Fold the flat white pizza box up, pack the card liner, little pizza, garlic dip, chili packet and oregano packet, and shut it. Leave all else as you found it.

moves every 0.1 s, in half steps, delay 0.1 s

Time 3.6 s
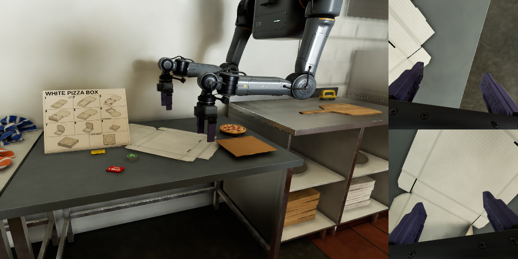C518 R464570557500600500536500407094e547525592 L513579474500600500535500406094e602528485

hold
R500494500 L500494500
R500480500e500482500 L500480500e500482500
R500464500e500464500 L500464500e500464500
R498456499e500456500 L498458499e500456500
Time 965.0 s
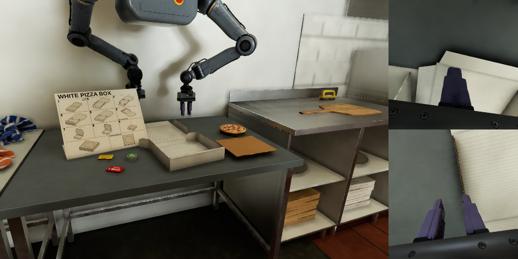C518 R488588591500600500412500453032e562491563 L418586595500600500584499554000e363482559

R478502549 L551496528
L518500508
R498502499 L501502498
L500500500500500500500
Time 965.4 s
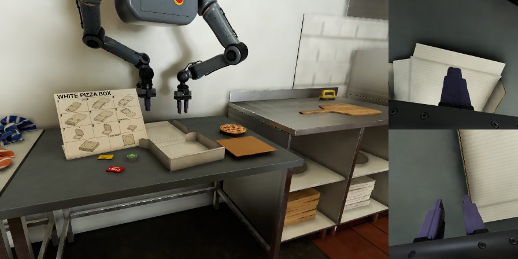C518 R483588602499600500412499453032e551500559 L430586602500600500584500554000e375483565

hold
hold
hold
hold
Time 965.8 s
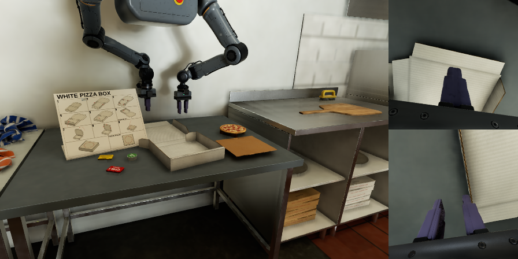C518 R483588602500600500412500453032e551500559 L430586602500600500584500554000e375483565

hold
hold
B498499499
B489496496
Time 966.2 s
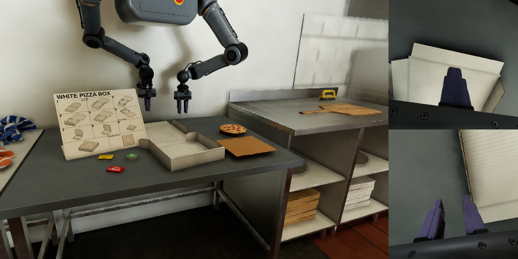C518 R483588602500600500412500453032e551500559 L430586602500600500584500554000e375483565

B476491492
B462486487
B452483484
B447481482
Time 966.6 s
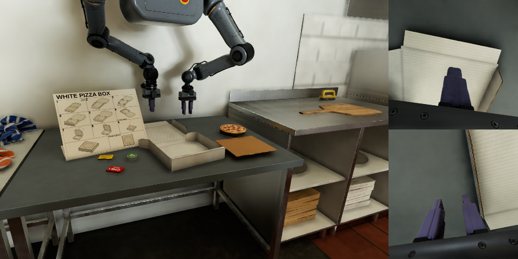C518 R490588598499600500411499454032e560500551 L437586598500600500585500553000e384483561

B447481482
B451483483
B459485485
B470489489
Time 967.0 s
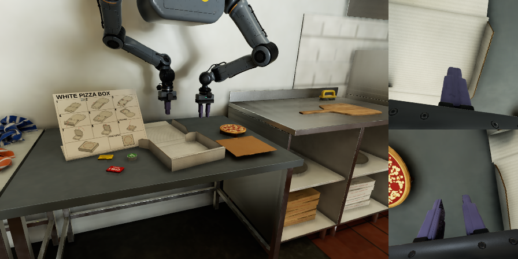C518 R515588582500600500409500459032e581500532 L462586585500600500588500548000e406483551

B483494494
hold
hold
hold
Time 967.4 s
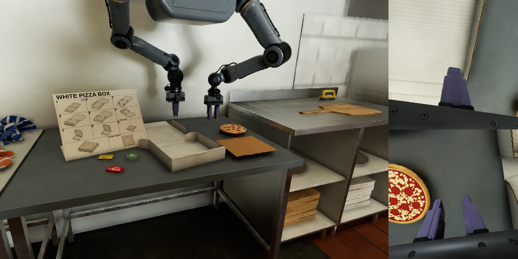C518 R526588573500600500407500462032e589500523 L474586577500600500589500546000e415483547

hold
hold
hold
hold
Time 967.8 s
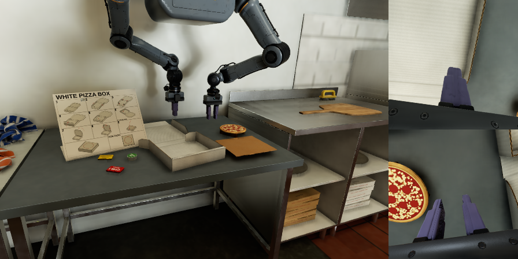C518 R526588574500600500408500462032e589500524 L473586578500600500589500546000e414483547

hold
hold
hold
hold
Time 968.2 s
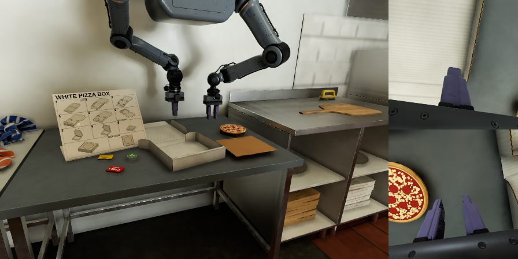C518 R526588573500600500408500462032e589500524 L473586578500600500589500546000e414483547

hold
hold
hold
hold
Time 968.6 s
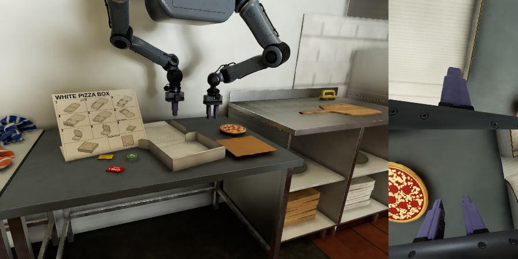C518 R526588573500600500408500462032e589500524 L473586578500600500589500546000e414483547

hold
hold
hold
hold
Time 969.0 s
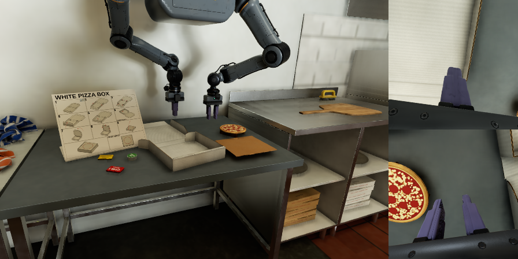C518 R526588573500600500408500462032e589500524 L473586578500600500589500546000e414483547

hold
hold
hold
hold
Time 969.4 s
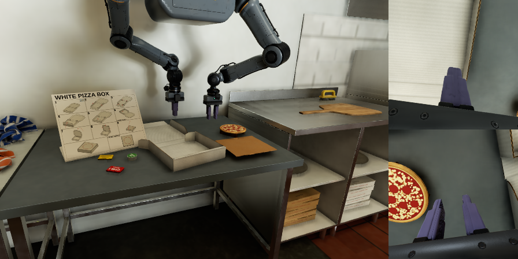C518 R526588573500600500408500462032e589500524 L473586578500600500589500546000e414483547

hold
hold
hold
hold
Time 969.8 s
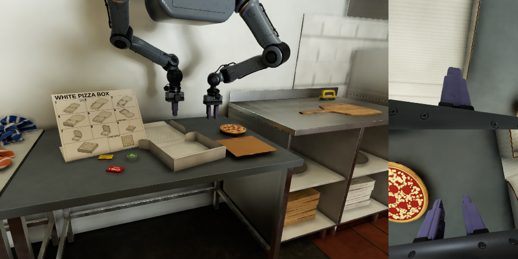C518 R526588573500600500408500462032e589500524 L473586578500600500589500546000e414483547

hold
hold
hold
hold
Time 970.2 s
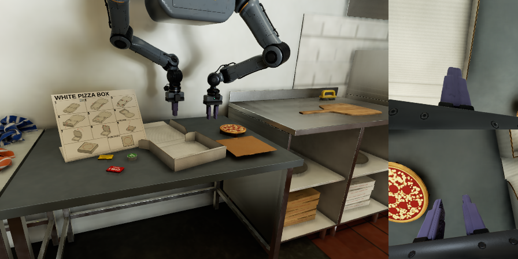C518 R526588573500600500408500462032e589500524 L473586578500600500589500546000e414483547

hold
hold
hold
hold
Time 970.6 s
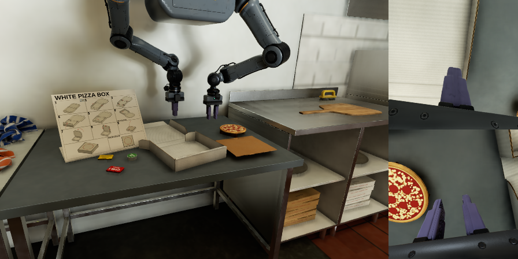C518 R526588573500600500408500462032e589500524 L473586578500600500589500546000e414483547

hold
hold
hold
hold
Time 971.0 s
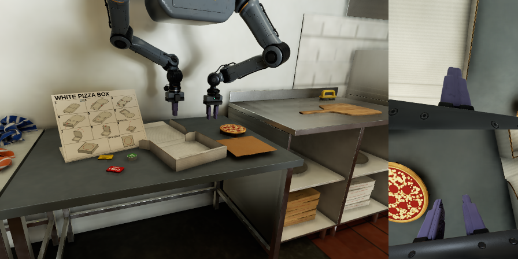C518 R526588573500600500408500462032e589500524 L473586578500600500589500546000e414483547

hold
hold
hold
hold
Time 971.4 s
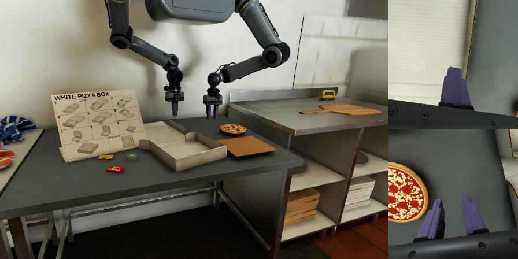C518 R526588573500600500408500462032e589500524 L473586578500600500589500546000e414483547

hold
hold
hold
hold
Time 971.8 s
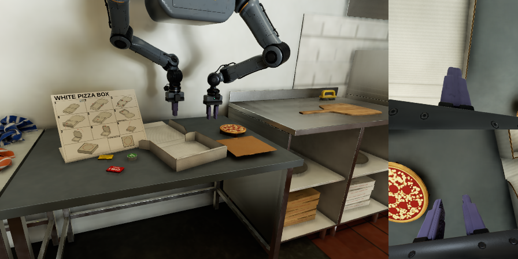C518 R526588573500600500408500462032e589500524 L473586578500600500589500546000e414483547

hold
hold
hold
hold
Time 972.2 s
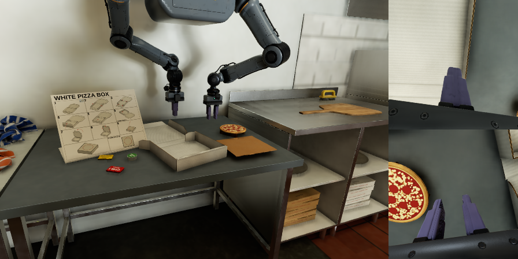C518 R526588573500600500408500462032e589500524 L473586578500600500589500546000e414483547

hold
hold
hold
hold
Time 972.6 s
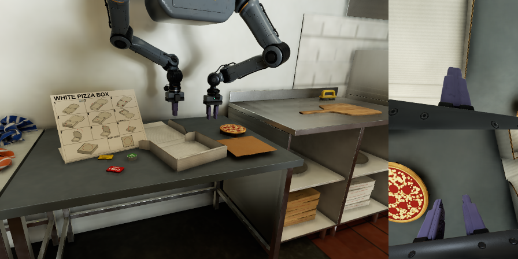C518 R526588573500600500408500462032e589500524 L473586578500600500589500546000e414483547

hold
hold
hold
hold
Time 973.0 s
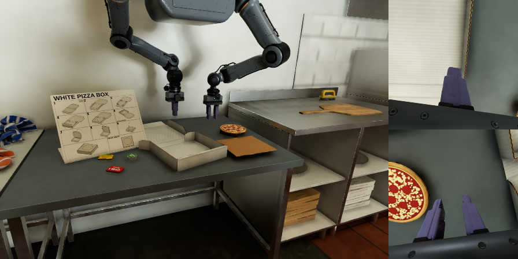C518 R526588573500600500408500462032e589500524 L473586578500600500589500546000e414483547

hold
hold
hold
hold
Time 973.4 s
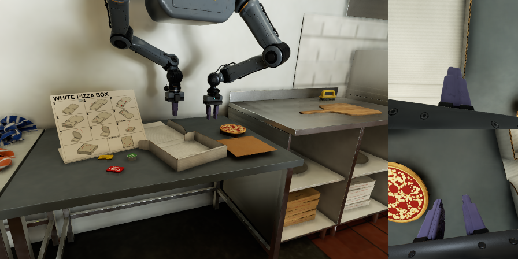C518 R526588573500600500408500462032e589500524 L473586578500600500589500546000e414483547

hold
hold
hold
hold
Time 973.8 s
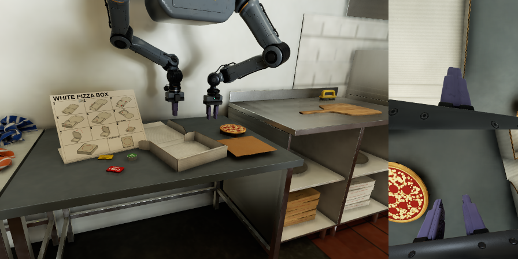C518 R526588573500600500408500462032e589500524 L473586578500600500589500546000e414483547

hold
hold
hold
hold
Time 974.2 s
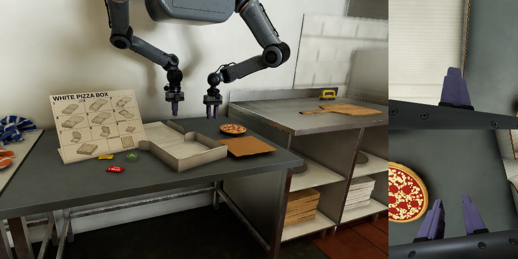C518 R526588573500600500408500462032e589500524 L473586578500600500589500546000e414483547

hold
hold
hold
hold
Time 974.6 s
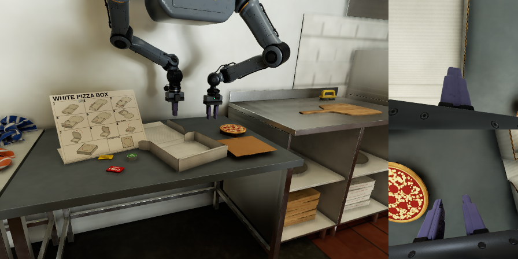C518 R526588573500600500408500462032e589500524 L473586578500600500589500546000e414483547

hold
hold
R458502496500494500503 L480512458497496507500
R417502494500488500500 L463526414491492514500
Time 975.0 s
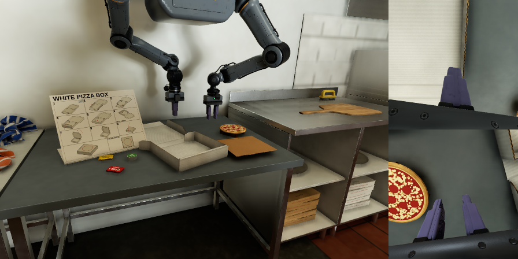C518 R526588573500600500408500462032e589500524 L473586578500600500589500546000e414483547

R399502490500486500500 L451532396491490515500
R402502492500486500500 L456530400491490515500
R406504494500488500500 L459530404491490515500
R407506492500488500500 L456532405489490515500
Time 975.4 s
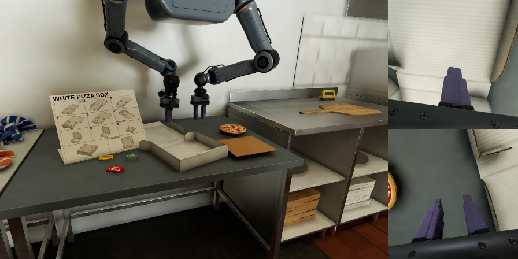C518 R506589572500600500412500453035e580507532 L464592558490599493585512551000e410489540

R416524492500486500500 L447546414488490516500
R434542496500486500500 L445556433491490515500
R465542499500486500500 L460546457496494509500
R489532499499488502500 L475530477
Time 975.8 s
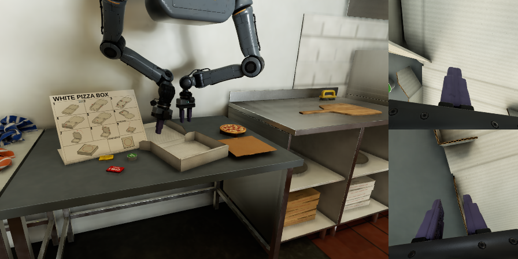C518 R488594571500600500417500444035e568514544 L453602539479597485578526556000e408495533

R503518499 L489514490
R504506502500498500500 L496504498
R500500500
hold
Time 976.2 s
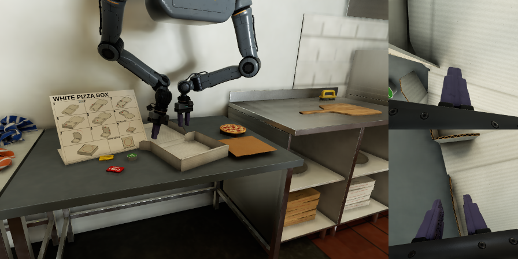C518 R486599571500600500420500440035e566514547 L450606536478596484578527557000e406496531

hold
hold
L499500502
hold
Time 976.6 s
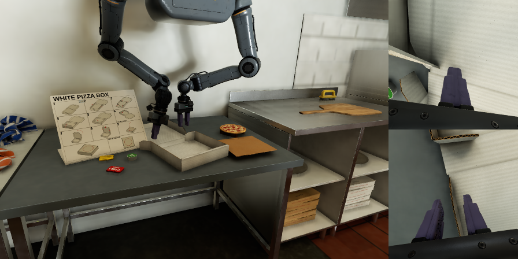C518 R486599571500600500420500439035e566514547 L449606536478596484578527557000e406496531

L499500502
hold
hold
hold
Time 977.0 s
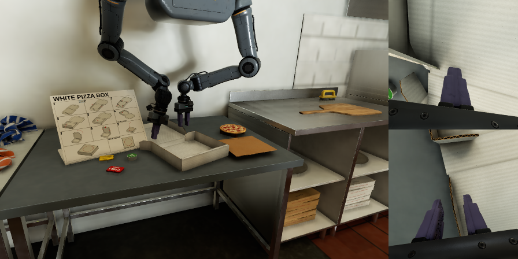C518 R486599571500600500420500439035e566514547 L449606536478596484578527557000e406496531

hold
hold
hold
hold
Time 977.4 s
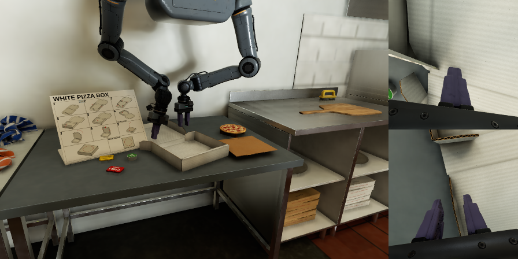C518 R486599571500600500420500439035e566514547 L449606536478596484578527557000e406496531

hold
hold
hold
hold
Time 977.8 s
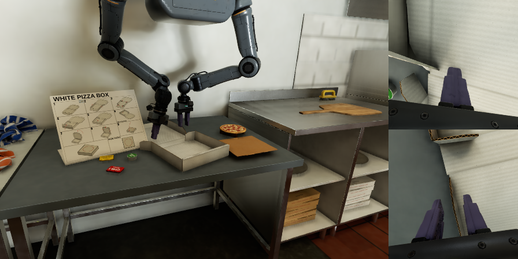C518 R486599571500600500420500439035e566514547 L449606536478596484578527557000e406496531

hold
hold
hold
hold
